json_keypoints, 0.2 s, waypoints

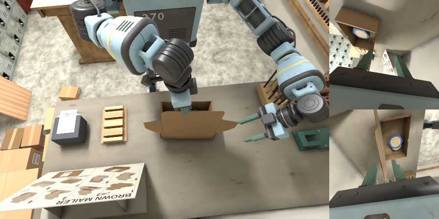R 554 26 321, 0 17 -98, -100 1 0, 40. L 612 246 195, -1 -70 -71, 100 -1 -1, 58. Base. Camera 838 -39 840, -47 0 -89, 8 100 -4
{"right": {"points": [554.8, 4.6, 439.6, 584.4, 25.4, 321.3, 524.4, 25.7, 321.6]}, "left": {"points": [613.1, 330.2, 280.5, 650.7, 245.4, 194.9, 572.5, 246.3, 195.3]}, "base": [0.0, 0.0, 0.000]}

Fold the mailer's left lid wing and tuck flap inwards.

{"right": {"points": [554.6, 0.6, 401.1, 584.3, 21.6, 282.9, 524.3, 21.4, 283.0]}, "left": {"points": [635.6, 320.0, 280.9, 666.7, 232.7, 195.2, 588.8, 239.9, 195.3]}, "base": [0.1, 0.0, 0.000]}
